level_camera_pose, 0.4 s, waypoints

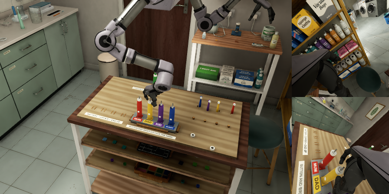R 25 804 1086, -2 100 5, -42 -5 91, 22, tips 16 19 108, 23 69 110, 5 44 67, -11 40 60, -28 40 54. L 683 492 1490, 0 100 0, -94 0 34, 96, tips 15 12 123, 26 -105 124, 5 -106 125, -16 -106 122, -40 -102 103. Base. Camera 953, 0 58 82, 100 0 0
R506701521498600505458495591022t500500500i500500500m500500500r500500500l500500500 L671623622500600500406500534096t500500500i500500500m500500500r500500500l500500500 B500500500

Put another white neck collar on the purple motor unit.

R507694520498600505458495591021t500502500i500502500m500499507r500500505l500498506
